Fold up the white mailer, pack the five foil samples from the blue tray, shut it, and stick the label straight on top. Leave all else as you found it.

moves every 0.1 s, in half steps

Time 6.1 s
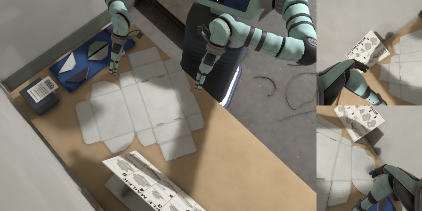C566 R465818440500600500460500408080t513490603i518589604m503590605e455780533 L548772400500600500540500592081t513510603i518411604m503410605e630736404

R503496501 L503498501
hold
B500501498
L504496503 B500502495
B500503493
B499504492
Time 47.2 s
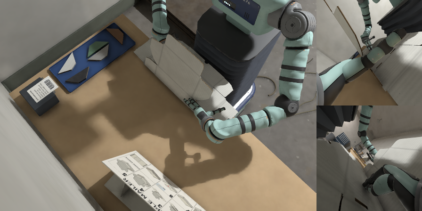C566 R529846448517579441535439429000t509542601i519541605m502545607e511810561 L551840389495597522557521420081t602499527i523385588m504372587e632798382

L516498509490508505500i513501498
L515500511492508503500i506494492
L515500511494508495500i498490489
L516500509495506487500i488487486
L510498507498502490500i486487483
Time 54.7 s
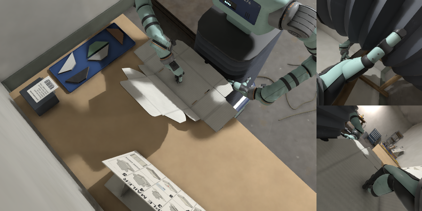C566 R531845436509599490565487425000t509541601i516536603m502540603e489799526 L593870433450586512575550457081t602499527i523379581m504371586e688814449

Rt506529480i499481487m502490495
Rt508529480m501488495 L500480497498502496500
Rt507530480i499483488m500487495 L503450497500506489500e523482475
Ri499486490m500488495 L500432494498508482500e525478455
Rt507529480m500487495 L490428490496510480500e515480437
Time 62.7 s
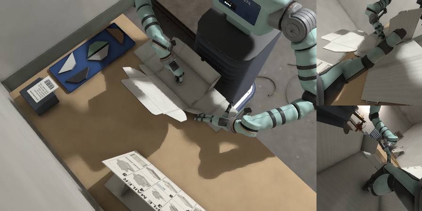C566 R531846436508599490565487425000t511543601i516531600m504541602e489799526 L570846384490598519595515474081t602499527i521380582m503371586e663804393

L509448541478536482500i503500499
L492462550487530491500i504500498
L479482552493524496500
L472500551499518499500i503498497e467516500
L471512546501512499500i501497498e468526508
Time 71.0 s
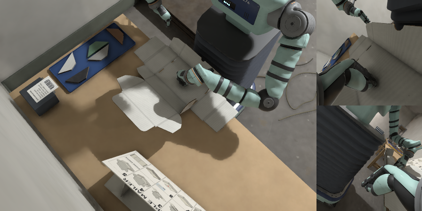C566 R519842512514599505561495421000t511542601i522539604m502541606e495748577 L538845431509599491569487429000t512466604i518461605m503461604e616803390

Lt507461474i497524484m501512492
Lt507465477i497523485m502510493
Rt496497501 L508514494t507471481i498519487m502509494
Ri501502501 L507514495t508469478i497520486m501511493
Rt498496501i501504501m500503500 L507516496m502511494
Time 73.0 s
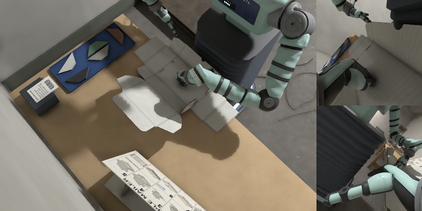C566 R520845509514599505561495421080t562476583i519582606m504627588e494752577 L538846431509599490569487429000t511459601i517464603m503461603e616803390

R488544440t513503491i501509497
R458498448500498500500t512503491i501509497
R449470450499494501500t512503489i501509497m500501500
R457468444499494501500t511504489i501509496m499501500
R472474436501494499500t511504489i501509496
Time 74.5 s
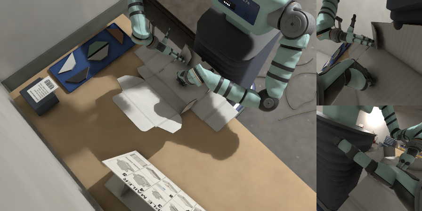C566 R523847473530590531579495439080t603505531i521612590m510637574e483786540 L538846431509599490569486429000t511459601i517464603m503461603e616803390

R521508503500496500500i501507493m496493510
R516504504i501507493m494492511
Ri502506493
Rt499495497i503506492
Ri504506492
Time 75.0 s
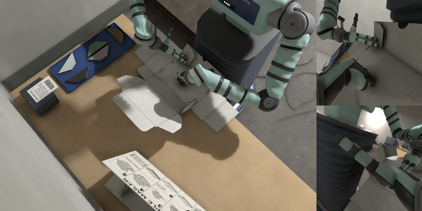C566 R525848474530590531579495439080t603503528i522620583m504629585e484787540 L538846431509599490569486429000t511459601i517464603m503461603e616803390

R491494497501502501500i504506492
R476484497501506501500i503505492
R463478501496510504500i500503495m500500501
R458478510488514510500i498499502
R457480523484516515500i497498503m500499502
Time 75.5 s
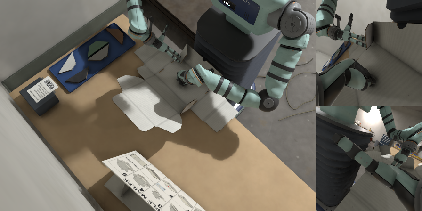C566 R516844475527593523574495433080t603501526i524624577m504629585e483783545 L538846431509599490569487429000t511459601i517464603m503461603e616803390

R456482536482518516500i498497503m500499501
R451486541489514512500i499497503
R441488543496506504500m500500499
R439500525494516497500
R449518499488536489500
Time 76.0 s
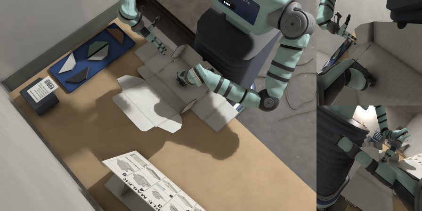C566 R501842484526596509562491422080t602501526i523620581m504628586e485774560 L538846431509599490569487429000t511459601i517464603m503461603e616803390

R454530485485550486500
R457532482484556485500
R458532480482556484500
R457534479484556485500
R449534466485550486500e524552498
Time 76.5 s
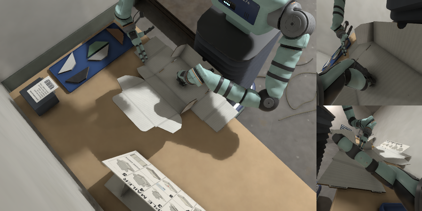C566 R489852478537590479514472405080t602501526i523620581m504629585e493784566 L538846431509599490569486429000t511459601i517464603m503461603e616803390

R439534446487540491500e517564470
R466528433491526495500e513562457
R517518431e506540464
R538496459505498507500 Li497520487
R524472506513486515500
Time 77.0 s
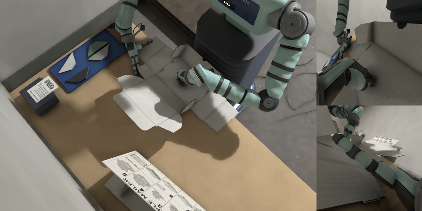C566 R486856465535590472502470405080t602501526i522620581m504629585e494794559 L538846431509599490569487429000t511459601i517464603m503461603e616803390

R512458525518480519500
R509454517518478522500
R512454508516480523500i501499501
R513454507516480523500i501498502
R521454498515478522500i502497504
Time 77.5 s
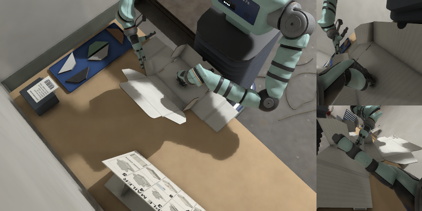C566 R488844470517598493525489404080t602501526i522618583m504629585e486776560 L538846431509599490569486429000t511459601i517464603m503461603e616803390

R534454487512476519500i502497504
R543468477508476512500
R550488473503480506500i502503497
R550504470500486500500i502507491
R547516470i500506493
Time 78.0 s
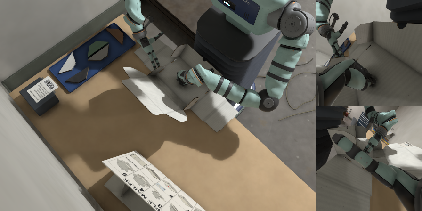C566 R500841464510599499541495409080t602501526i524621581m503628586e482773553 L538846431509599490569486429000t511459601i517464603m503461603e616803390

R539522470500498500500i499502498m503501500
R527522468i498499501m504499502
R516522468m503499502
R507522471m501499501
R505520477m498500500
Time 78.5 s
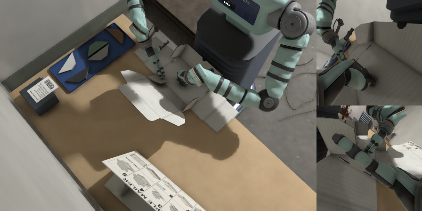C566 R505847456510599499541495409080t602501526i522621581m507628587e482782545 L538846431509599490569486429000t511459601i517464603m503461603e616803390

R502520483m495502496
R501514490m493506491
Rm489506491
Rm489506490
Rm492505490
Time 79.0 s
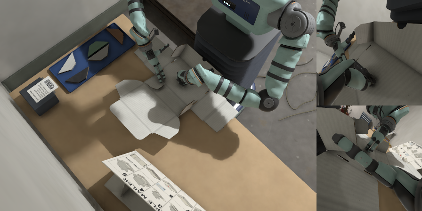C566 R505850454510599499542494409080t602501526i522621581m497634578e483785543 L538846431509599490569486429000t511459601i517464603m503461603e616803390

R500488508m498505491
R499470521m506503494
R494462533m514501499
R486464539m518496506 L506514497
R474466536m513493509
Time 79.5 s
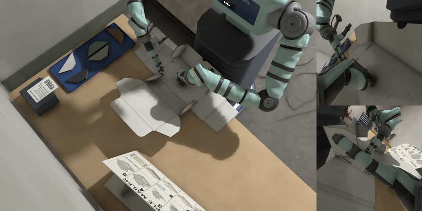C566 R502842462510600499541495409080t602501526i522621581m511635577e482777550 L538846431509599490569486429000t511459601i517464603m503461603e616803390

R463470531m499493509
R460478537m492495507
R468484552m492498503
R477466566m495499501
R480436574
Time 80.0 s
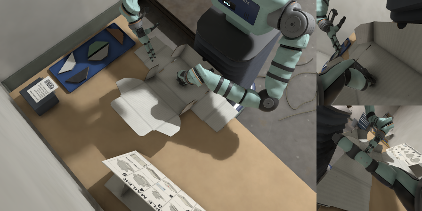C566 R493834476510600499541495409080t602501526i522621581m504629585e484766561 L538846431509599490569486429000t511459601i517464603m503461603e616803390

R496408557
R522392523
R527416503
R515460498
hold
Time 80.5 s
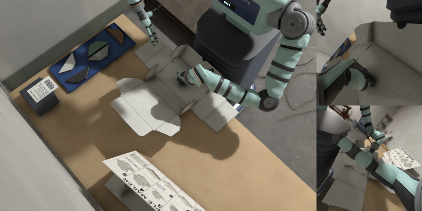C566 R496816482509600499541495409080t602501526i522621581m504629585e488746568 L538846431509599490569487429000t511459601i517464603m503461603e616803390

hold
hold
Rt497495514i500497504m500497504
Rt484487540i498486514m500488511
Rt462484558i496473521m500469518
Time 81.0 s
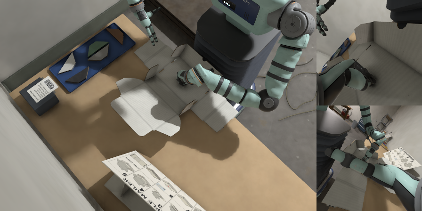C566 R496816481510599499541495409080t595493553i521613590m504621593e488746568 L538846431509599490569486429000t511459601i517464603m503461603e616803390

Rt438490558i496472519m500469515
Rt425499539m500476508
Rm500488503
Lt507471478i498519487m501510494
Rt491503501 Lt506471478i499519487
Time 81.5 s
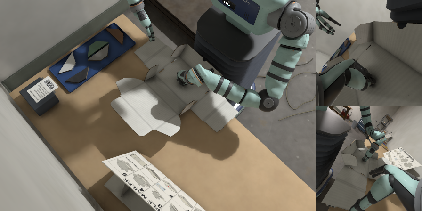C566 R496816481510599499541495409080t515488603i518589604m504591605e488746568 L538846431509599490569486429000t511459601i517464603m504461603e616803390

Rt497501500 Li499519488
R504498496501502499500
R506500484500508492500t499500500 Li499519487
R513504466499520477500 L506514497i499519487
R518508446500536462500e487572482 Lt507470479m500511494
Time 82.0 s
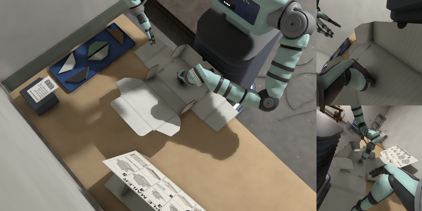C566 R498816476522597498530491405080t513489603i518589604m504590605e487750567 L538846431509599490569486429000t511459601i517465603m504460603e616803390

R524506427499548448500e492604482
R524502416499560434500e504624481 Li498519487
R518498410500568418500e518636478
R510496413502570407500e534640475
R497494421505568401500e551636474 L506516497
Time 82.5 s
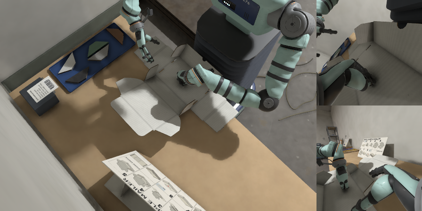C566 R504816452575559470465496406080t513489603i518589604m504590605e489783560 L538846431509599490569486429000t511459601i517465603m504460603e616803390

R486496435505564401500e563626476 L506514497
R477504451504558408500e569608479
R475508466503548421500e564584483
R479508478502536439500e553558487
R487506491501522463500e535534492
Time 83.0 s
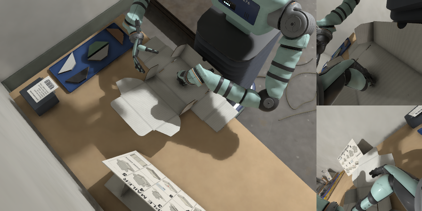C566 R498815441577503436440536429080t513489603i518589604m504590605e504808555 L538846431509599490569486429000t511459601i517465603m504460603e616803390

R496502496501510484500e517516497
hold
hold
L506516497
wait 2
R500498500
R500500500
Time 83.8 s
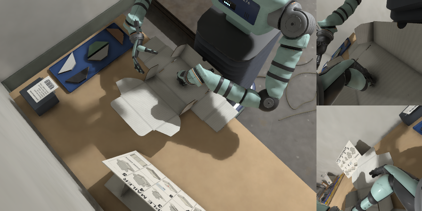C566 R497815441575500434439538430080t513489603i518589604m504590605e507810554 L538846431509599490569486429000t511459601i517465603m504460603e616803390

hold
hold
hold
R509514487t500505501i500493501m499495500
R515530475500498500500
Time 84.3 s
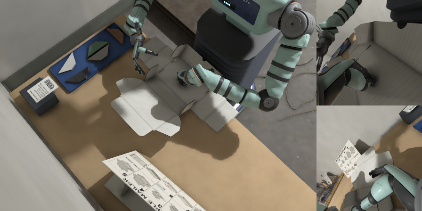C566 R498817440575500434439538430080t513490604i518587605m504589605e507811553 L538846431509599490569486429000t511459601i517465603m504460603e616803390

R516532477t500505501m500495500
R515530487t500504500m500495500
R513526498t500508501i500496501m500498500
R510520504t500501500i500501500m500499500 L506514497
R509514508i500501500m500499500
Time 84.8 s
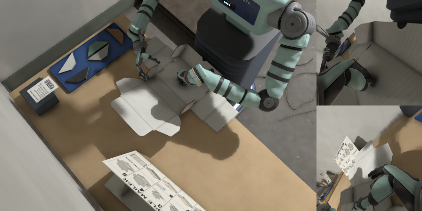C566 R501826438576500435440538430071t513498605i518581606m503583605e511815550 L538846431509599490569486429000t511459601i517465603m504460603e616803390

R512506511499500501500
R519498515490500510500
R526492519484500518500
R529492519481498518500
R529492519482498516500
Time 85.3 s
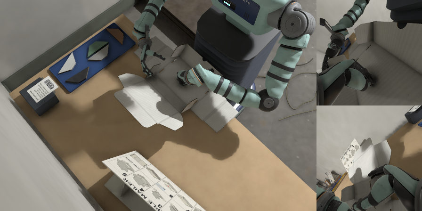C566 R506825442576501435437524426073t513497604i518582606m504583605e520819554 L538846431509599490569486429000t511459601i517465603m504460603e616803390

R529494519486500512500
R530496520489500509500
R530498520490498507500
R529500519495498506500m498498500
R529500519
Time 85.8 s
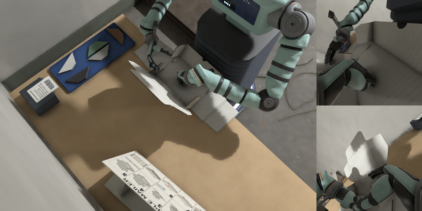C566 R515825448576502435435510424073t513497604i518582606m505583605e530821558 L538846431509599490569486429000t511459601i517465603m504460603e616803390

R529502519m497497500
R529504519504500496500
R529506519507500493500
R528508517508500491500m496499500
R523508513510500490500
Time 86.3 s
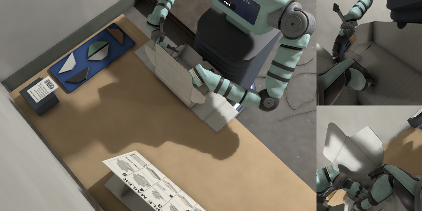C566 R522825453576502435435515425071t513497604i518582606m505580605e535820564 L538846431509599490569486429000t511459601i517465603m504460603e616803390

R514506508508498491500
Rm495501500
Rm495501501
hold
Rm494500500 L506506497
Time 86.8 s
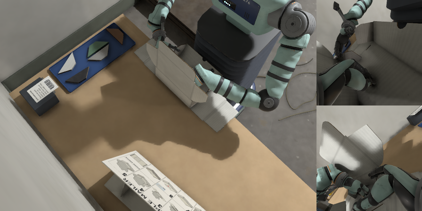C566 R523825454576502435436517425073t513497604i518582606m506582606e535819566 L538846431509599490569486429000t511459601i517465603m504460603e616803390

L506464497
Rm493500500 L506416500
Rm493501500 L507390510503500503500m501512494
L518396522507500507500
Rm492501499 L540440551515500514500e530506495
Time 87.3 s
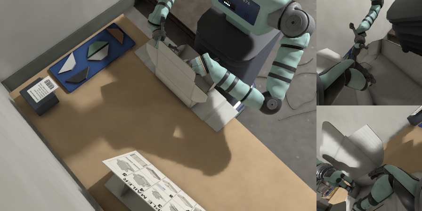C566 R523825453576502435436516425072t513497604i518582606m505582606e535819566 L541824434505600493570492429000t511458601i517465603m503460604e614794383

L561488578522500520500e565558525
L570512589526500525500e585580544
Rm492501499 L571522591528500526500t507472480e597584560
L570526589528500526500t505477485i498516491m501509495e608580575
L564530584525500523500t504483490i500511494m501506496e611566584
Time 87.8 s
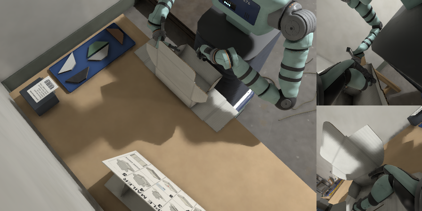C566 R523825453576502435436516425072t513497604i518582606m504581605e535819566 L559829459482597517568525431000t511458601i517463604m504460604e637813396

R501508501 L542542558518500516500t502490494i500507496m500504498
L519554526509500508500t500497498i502502499m499501500
L503560506t501504500i505497501m500499501
Rm492500500 L493552493503500500500i505496502m501500501
L481512482t499504500m500499501
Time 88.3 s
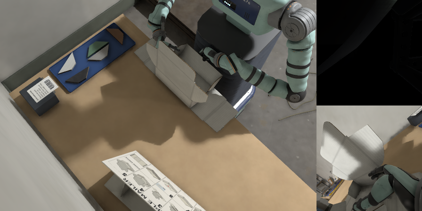C566 R523825453576502435436516425073t513497604i518582606m504582605e535819566 L562843464477594524567534433000t511460601i520462604m503459605e652819407

L472472471i501497501
L468460470i501498501e464488472
R500508500503500494500 L471466473
R501512501497500500500 L472476474
R504514501490500507500 L472482474
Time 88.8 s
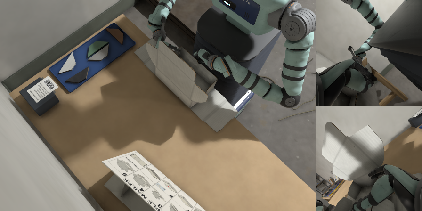C566 R523826454576502435435511424073t513497604i518582606m504582605e537820565 L554835456477594524566533433000t511461600i521460605m502460605e643816400

R504516501486498512500 L482490484m500499501
R503518503485498513500
R503516503489500509500
R501512501493500504500
R500510500499500501500
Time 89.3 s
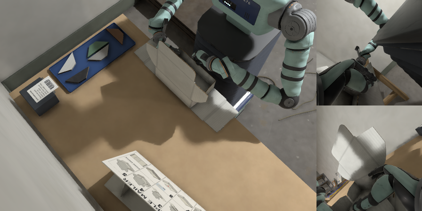C566 R524828454576503435435492424073t513497604i518582606m503583605e545824561 L552834455477594524567533433000t511461600i521460605m503460605e641814398

R500508500501500499500 L506498500
Rt499500500m494499500 L538500503
L571502500500498500500
Rt498501500m494499500 L581510469499496499500e597472495
Rt497501500 L578518436499496499500e604448482
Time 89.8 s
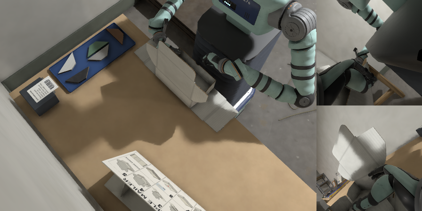C566 R524828454576503435435491424073t514497605i518582606m502583605e545824560 L567836450476594523568533435000t511461600i521460605m503460605e656811398

Rm495498500 L578520422e601432476
L575522419499496499500
Rt497500500 L575522419499494499500
Rm495498500 L575522419m500499500
Rt496500500 L575522419500496497500
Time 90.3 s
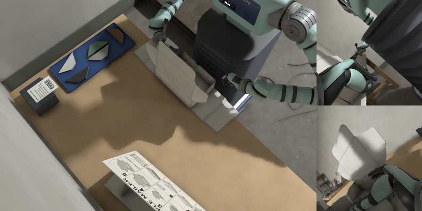C566 R524828454576503435435492424073t514496605i518582606m503583605e545824560 L588842428476595521571532437000t511461600i521460605m503460605e680790393

Rt496501500 L575522419500494497500e559442516
Rm496497500 L575520419499494499500
L575520419499496499500
L574522421499496499500
L573522421499496499500
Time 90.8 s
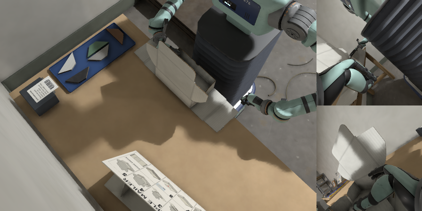C566 R524828454576503435435492424072t513497605i518582606m503582605e545824560 L609848406475595520574532441000t511461600i521460605m503460604e694778399

L575522419497496497500
Rt496500499 L571520427497496497500
L544512456
hold
hold
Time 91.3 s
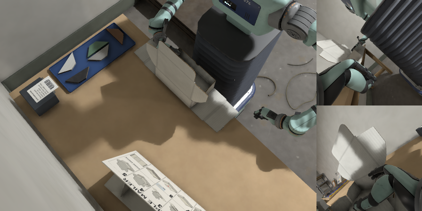C566 R524828454576503435435492424071t513498604i518582606m503582605e545824560 L621852393476595518576530442000t511461600i521460605m503460604e697776401

hold
L499498501t498513502i501490502m500489501
Rm496498501 Lt499521503i501489503m501489500
Rt495498500 Li500489503m501488501
Lt501511501i498485502m501481504
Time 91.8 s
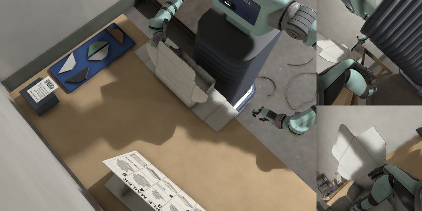C566 R524828454576503435435492424073t513497604i518582606m503582606e545824560 L621852393476595518576530442018t510480603i521450608m503448605e697776401

Lt501504501i497486501m500478505
Rm496497500 Lt501501501i498490501m500478503
Rt499505501i500498501m499499500 Li499490500m500477500
Rt500513502i500493501m500497500 Lt501500500i500490500m500477498
Rt500520501i500488501m500495500 Lt502500500i500490499m500477495
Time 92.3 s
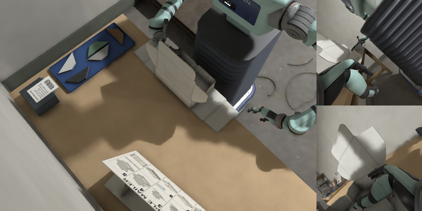C566 R524828454576503435435493424065t514502606i518578607m505582606e545824560 L621852393476595518576530442046t512482604i518436609m503411609e697776401

Rt500520500i499488501m499493500 Li500490499m500477492
Rt499513499 Li500490499m500478490
Rt499500500i500500499m498496500 Li500490499m500479488
Rt499492500i500505499m497499500 Li501490499m500481486
R501502501501500499500t499490500i500507499m498500500 L499504501i501490498m500485488
